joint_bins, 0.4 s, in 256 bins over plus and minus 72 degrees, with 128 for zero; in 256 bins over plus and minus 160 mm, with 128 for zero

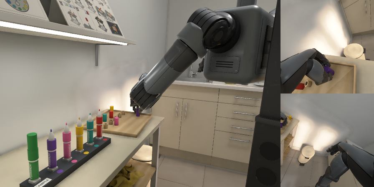R joints 48 146 -79 130 -48 22 159, 380 -424 282, 0 -1 -100, 100 -1 0, 96, tips 17 -13 122, 29 106 123, 6 107 125, -18 107 121. L joints 31 25 -55 94 12 -64 49, 578 5 39, 0 1 -100, -96 28 0, 19, tips 17 -30 123, 25 -65 125, 6 -65 124, -13 -40 66. Torso joints 686. Base. Camera -230 814 358, 69 -70 -18, -71 -71 4

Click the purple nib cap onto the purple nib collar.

128 128 128 128 128 128 128 255 128 128 128 128 128 128 128 128 128 128 128 128 128 128 128 129 128 128 128 0 131 101 118 127 142 124 128 142 122 128 128 126 128 128 128 128
